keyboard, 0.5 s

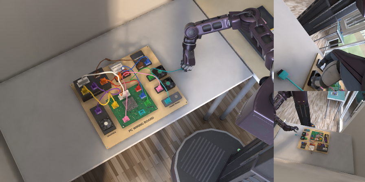R 287 1483 780, -33 94 -9, 37 4 -93, 15, tips 13 20 104, 13 59 105, 5 36 63, -8 34 56, -18 33 50. Base. Camera 1583, 3 92 40, 100 -3 0

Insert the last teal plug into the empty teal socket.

> d11 f44 w34 k1 l3
